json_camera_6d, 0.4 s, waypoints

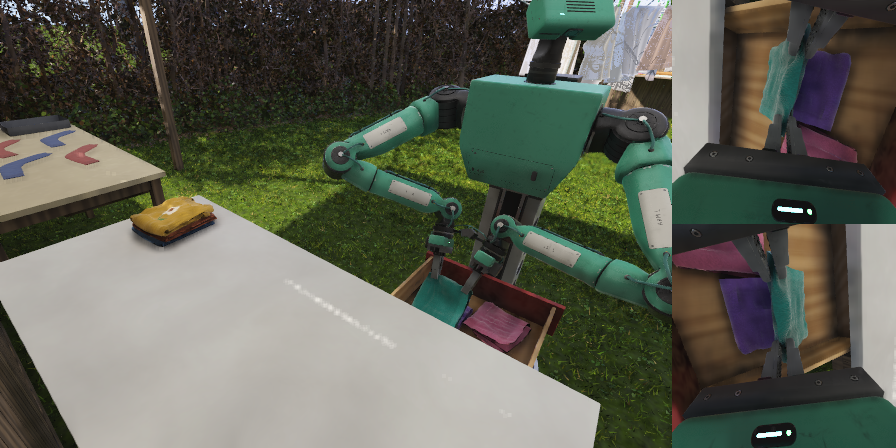R 311 159 1085, -18 98 0, -55 -10 -83, 8. L 386 193 1026, -48 86 19, 54 12 83, 8. Base. Camera 1461, 3 -87 -49
{"right": {"position": [0.311, 0.159, 1.085], "rotation": [0.818, 0.147, -0.556, -0.546, -0.104, -0.831], "gripper": 0.008}, "left": {"position": [0.386, 0.193, 1.026], "rotation": [-0.691, -0.501, 0.521, 0.543, 0.117, 0.832], "gripper": 0.008}, "base": [0.000, 0.000, 0.000]}

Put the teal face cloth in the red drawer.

{"right": {"position": [0.324, 0.170, 1.113], "rotation": [0.815, 0.145, -0.561, -0.556, -0.079, -0.828], "gripper": 0.006}, "left": {"position": [0.400, 0.205, 1.053], "rotation": [-0.693, -0.507, 0.513, 0.550, 0.088, 0.831], "gripper": 0.007}, "base": [0.000, 0.000, 0.000]}
